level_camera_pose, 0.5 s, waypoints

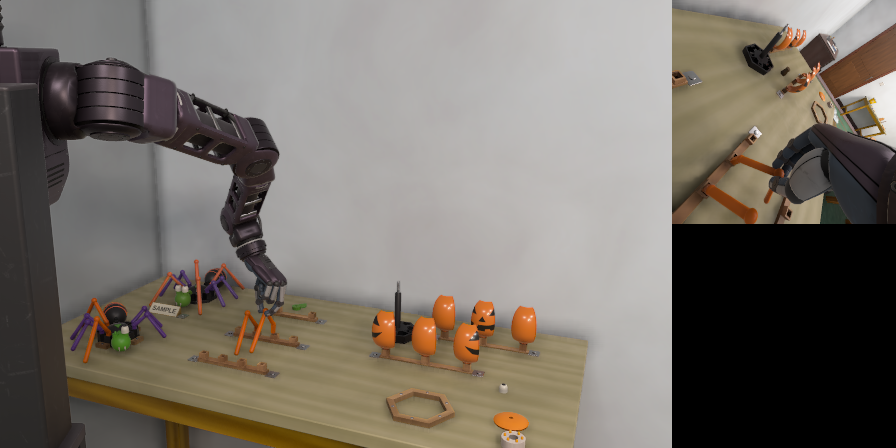R -146 522 1335, -19 97 -13, 91 13 -40, 6, tips 13 28 104, 19 48 105, 5 46 105, -8 34 52, -17 33 47. Base. Camera 611, 0 24 97, 100 0 0
R464630584481597487591513460006t500500500i500500500m500500500r500500500l500500500 B500500500

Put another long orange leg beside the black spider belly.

R463623584482597485594512467000t501507497i500496498m499495497r500500497l500500498
